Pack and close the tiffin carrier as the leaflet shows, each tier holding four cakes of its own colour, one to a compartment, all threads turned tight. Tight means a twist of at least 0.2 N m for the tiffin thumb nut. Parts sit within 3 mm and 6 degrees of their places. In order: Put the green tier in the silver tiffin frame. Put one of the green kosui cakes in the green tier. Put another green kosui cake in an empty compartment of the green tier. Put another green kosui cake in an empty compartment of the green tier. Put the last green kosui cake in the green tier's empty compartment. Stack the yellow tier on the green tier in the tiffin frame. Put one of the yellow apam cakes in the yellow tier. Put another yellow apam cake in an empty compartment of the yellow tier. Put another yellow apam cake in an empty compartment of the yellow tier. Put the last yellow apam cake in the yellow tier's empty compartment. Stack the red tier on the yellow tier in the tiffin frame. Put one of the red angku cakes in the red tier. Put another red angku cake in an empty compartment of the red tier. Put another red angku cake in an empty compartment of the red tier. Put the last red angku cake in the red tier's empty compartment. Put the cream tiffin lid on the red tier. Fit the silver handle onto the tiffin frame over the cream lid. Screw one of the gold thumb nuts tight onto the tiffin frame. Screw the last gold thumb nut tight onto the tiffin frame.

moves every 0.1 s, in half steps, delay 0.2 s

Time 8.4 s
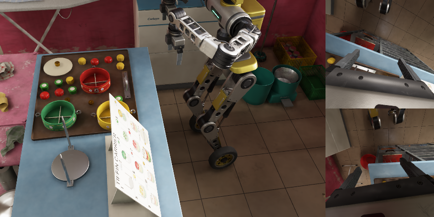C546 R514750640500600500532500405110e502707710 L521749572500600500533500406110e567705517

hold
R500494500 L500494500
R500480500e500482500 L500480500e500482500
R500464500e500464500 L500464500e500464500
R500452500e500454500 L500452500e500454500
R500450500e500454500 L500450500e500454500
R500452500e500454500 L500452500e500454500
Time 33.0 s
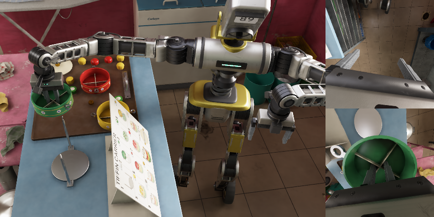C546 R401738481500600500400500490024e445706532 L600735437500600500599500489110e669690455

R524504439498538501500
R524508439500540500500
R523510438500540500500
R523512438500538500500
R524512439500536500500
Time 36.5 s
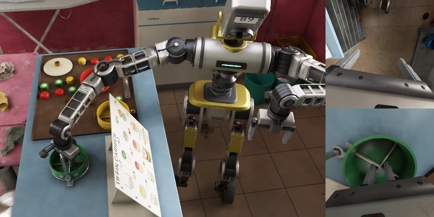C546 R413794448499600500419499558024e450722508 L600735437500600500599500489110e669690455

hold
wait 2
R500484500
R500464500
R500436500
R500414500
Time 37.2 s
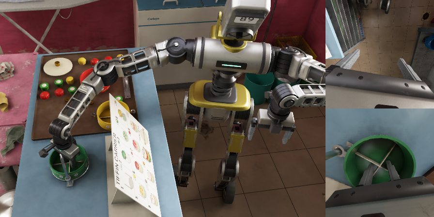C546 R413792448499600500419499558038e450722508 L600735437500600500599500489110e669690455

R499398503
R492394507
R477402524
R459418544500500500517
R443450563
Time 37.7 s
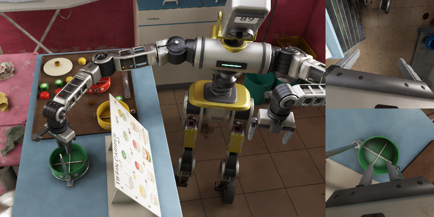C546 R412768449499600500419499558038e447715512 L600735437500600500599500489110e669690455

R430478574501500497500
R426496580503498497500
R429506583504498499500
R438510590506498498500
R446514595506498498500
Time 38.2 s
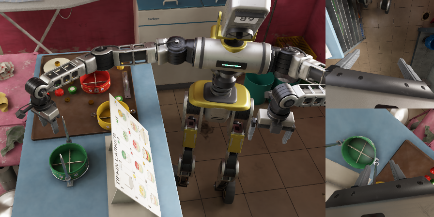C546 R395759468501600501418500558055e446710517 L600735437500600500599500489110e669690455

R459518601506498498500
R472522607506498498500
R487524608505498496500
R500526607503498497500
R513526606504498499500
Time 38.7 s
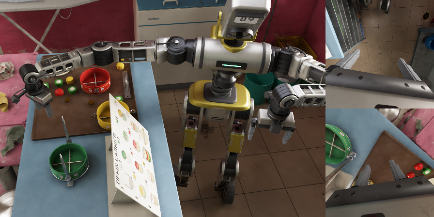C546 R384764494503600506417500556055e445710524 L600735437500600500599500489110e669690455

R522528607506498498500e511466592
R525530604505498496500
R524532602502498495500
R523530607505498496500
R523528607
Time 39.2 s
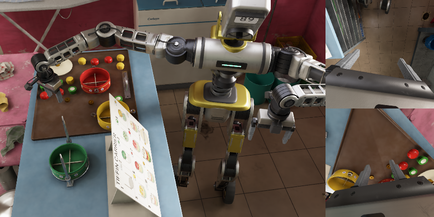C546 R388771522506599510416499554055e448703547 L600735437500600500599500489110e669690455

R523528605503498497500
R522530603505498496500e522498545
R520540591
R516548575503500497500
R510548548
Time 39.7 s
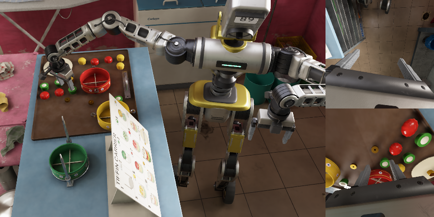C546 R394780550508599513415500553055e453698561 L600735437500600500599500489110e669690455

R503538520
R501522504
hold
hold
hold
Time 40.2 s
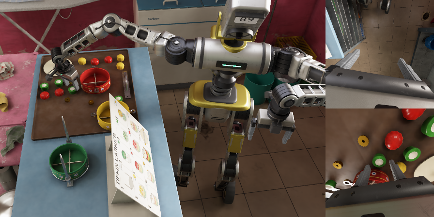C546 R396789559510599514415501553055e454701563 L600735437500600500599500489110e669690455

R500510500
R501520502501500502497
R500522500
R502520499
R500512500500498500497
hold
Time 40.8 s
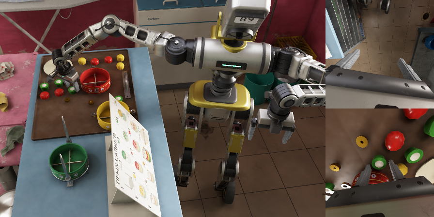C546 R396792559509599515415500553052e453703562 L600735437500600500599500489110e669690455

R500500500500500500497
hold
R500500500500500500497
hold
R500500500500500500497
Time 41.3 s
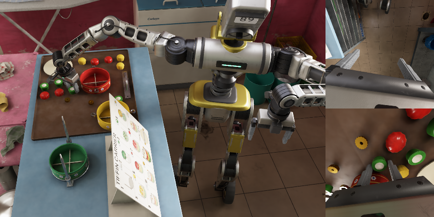C546 R396794559509599515415500553046e453703561 L600735437500600500599500489110e669690455

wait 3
R500500500500500500497
R500500500500500500496
R500500500500500500509
R500500500500500500497
R500500500500500500496
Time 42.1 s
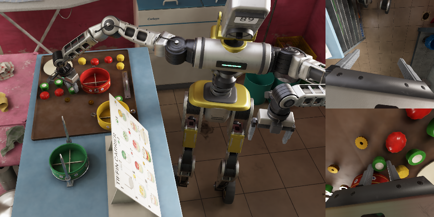C546 R396794559509599515415500552039e453703561 L600735437500600500599500489110e669690455

R500500500500500500509
R500500500500500500497
hold
R500500500500500500509
R500500500500500500509
hold
R500498500
R500484500
R502466499
R505438496
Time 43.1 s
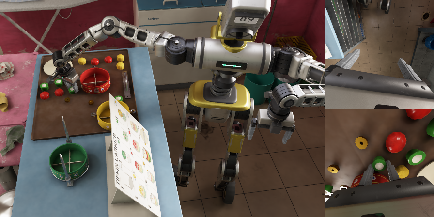C546 R396794559509599515415500552037e453703561 L600735437500600500599500489110e669690455

R510420488e516460524
R526420467e521456526
R544436441e524456523
R556452423499502498500e518462514
R562464416
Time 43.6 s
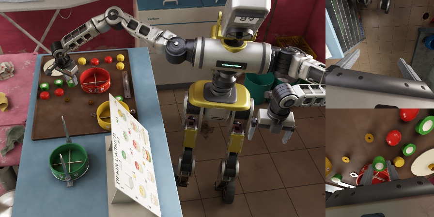C546 R399778555508599515415499552037e457694567 L600735437500600500599500489110e669690455

R564470416499502498500
R566472415
R565470413499502498500
R563470412e496494489
R560470411499502498500e489502483
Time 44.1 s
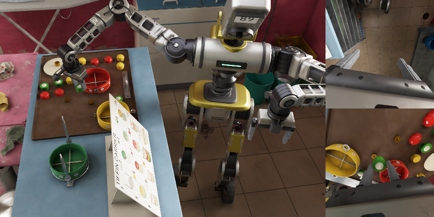C546 R415767534508599515415499553037e461685569 L600735437500600500599500489110e669690455

R554470411e482508475
R544468406500502500500
R533466402500502500500
R517464399499502498500
R504462398499502498500
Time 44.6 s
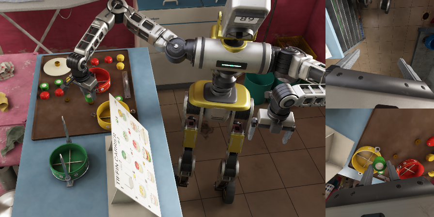C546 R429759510509599514416499555037e457685563 L600735437500600500599500489110e669690455

R487462398500502500500
R478464403500502500500
R481476432500502500500
R488488462
R489490476
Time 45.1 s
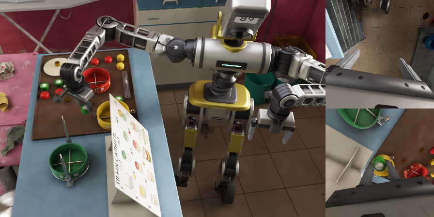C546 R429749483510598514417500556037e447697543 L600735437500600500599500489110e669690455

R491490478
R491492478
R491492478
R491492478500502500500
R491494478e499510470 Le501500502
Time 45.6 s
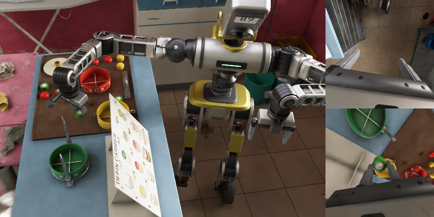C546 R427746475510598515418500557037e445706534 L600735437500600500599500489110e669690455

R490492474e498500471
R488486468e501490463 Le498498501
R486486464e503490456
R483482461e504484456 Le501498502
R486484463e506484455
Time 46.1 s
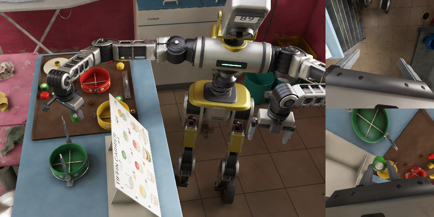C546 R424744469510598515418500557037e445708525 L600735437500600500599500489110e669690455

R486484464e510482458
R487486466
R491490476
R496496489
hold
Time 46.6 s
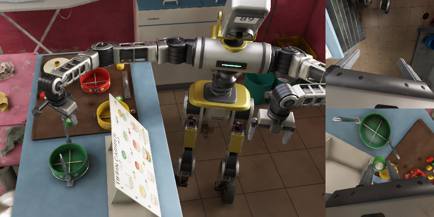C546 R420740459510598515418500558037e447704513 L600735437500600500599500489110e669690455

R500500500498502501500
hold
R501500502500500500500
hold
R500510500
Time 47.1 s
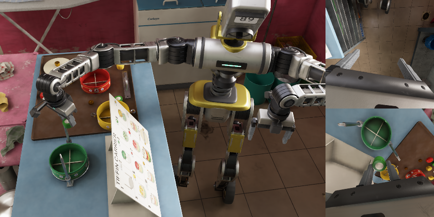C546 R420739458510599514419500558037e447704511 L600735437500600500599500489110e669689455

R500526500
R498548501
R498570501
R500588500
R500598500500500500500
